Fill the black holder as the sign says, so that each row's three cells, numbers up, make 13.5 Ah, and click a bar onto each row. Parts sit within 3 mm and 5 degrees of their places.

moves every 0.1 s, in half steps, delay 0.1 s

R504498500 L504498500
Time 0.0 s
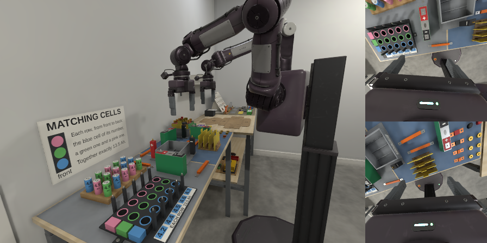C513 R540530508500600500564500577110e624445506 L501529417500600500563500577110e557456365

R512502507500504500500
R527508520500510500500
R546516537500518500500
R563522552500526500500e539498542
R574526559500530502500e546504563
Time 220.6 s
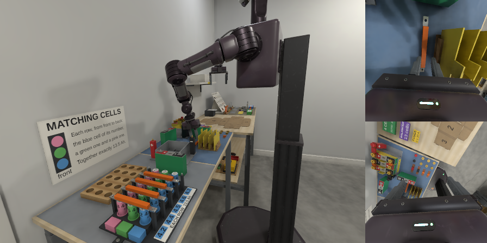C513 R571504583500600500600500504110e645428584 L517591511521598499589481458026e495486447

L500528498
L500530498
L502526498
L502520496
L500512496
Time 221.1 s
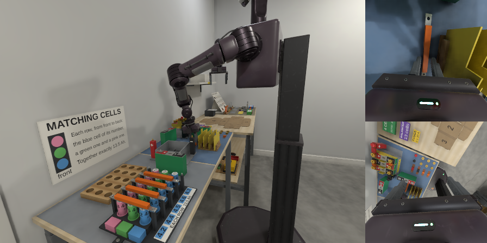C513 R571504583500600500600500504110e645428584 L517598511521598499589481458026e497490449

hold
hold
L500498498502498500474
hold
L502498498500500500500
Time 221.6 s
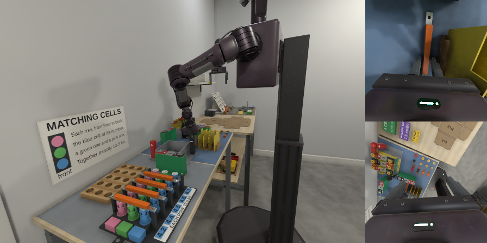C513 R572504583500600500600500504110e645428584 L517600511521598500589481458026e498491449

L502498498
hold
hold
hold
hold
L500482496e496484504
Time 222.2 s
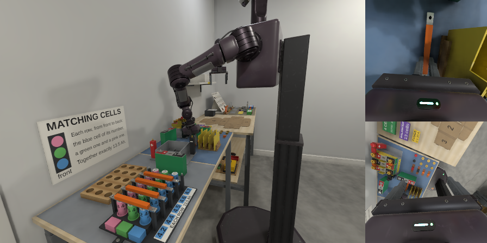C513 R572504583500600500600500504110e645428584 L517600511521598500589481458014e498491449

L500458496
L500428498
L502406498
L500396496
L500396492
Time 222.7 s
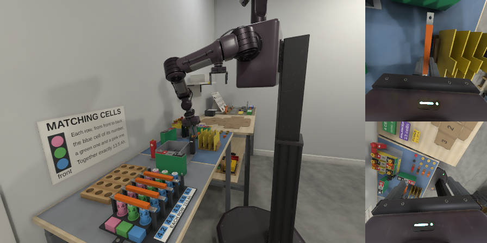C513 R571504583500600500600500504110e645428584 L517583511520598500589482458014e494483446

L496416472500494500500
L487442449500486500500e483468441
L482470431498476500500e488482427
L479488421498466502500e493490413
L475496410498460504500
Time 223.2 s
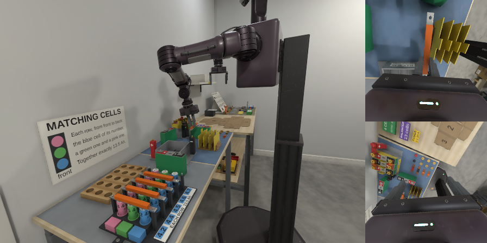C513 R571504583500600500600500504110e645428584 L514566500520598502594482471014e489473432

L474498402498460504500
L474500400500460504500
L474500398500460504500
L474500398498462502500
L474500398498460502500
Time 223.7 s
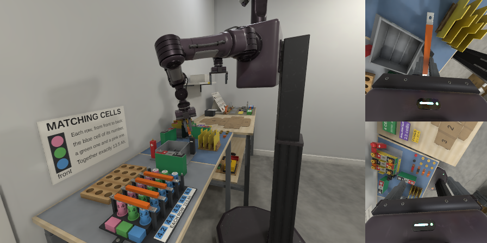C513 R571504583500600500600500504110e645428584 L507566476514599508599485506014e493472401

L472500400498460504500
L472500398498460504500
L472500398498462504500
L474498400498462504500
L474498400498460504500
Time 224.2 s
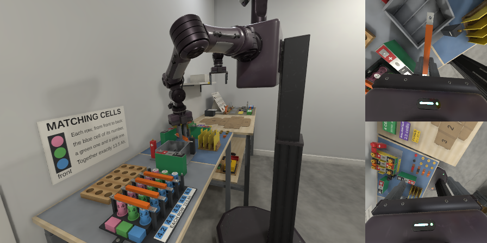C513 R571504582500600500600500504110e645428584 L498566445507599510588489546014e509468374

L474500398498460504500
L472500398498460504500
L472500400498460506500
Re496496500 L477500415498460506500e558492469
L482500431500462504500
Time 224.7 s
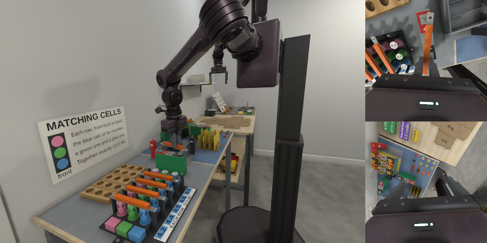C513 R571504582500600500600500504110e645428584 L491566420500600510568493573014e529463359

L485502443500462504500
L487508449498464504500
L483524441498478502500
L484538431
L489544449
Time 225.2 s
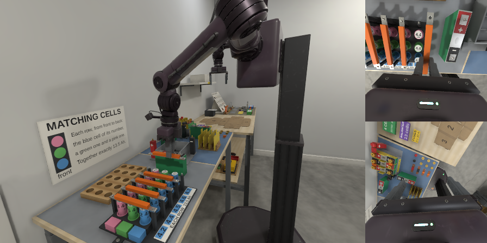C513 R571504582500600500600500504110e645428584 L485570401494600508541495591014e538462355

L497542478500500502500
L502524496
hold
L502498502
hold
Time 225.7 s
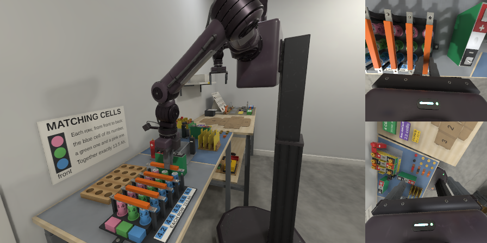C513 R571504582501600500600500504110e645428584 L484578396494600508541495591014e536462356

hold
hold
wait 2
L504496504
hold
L502498502
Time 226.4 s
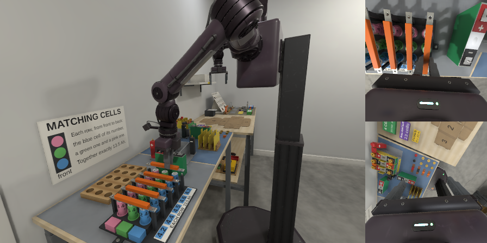C513 R571504582500600500600500504110e645428584 L484578396494599508541495591014e536462356

hold
hold
L504508500
L504518500
L502522500
L502518500
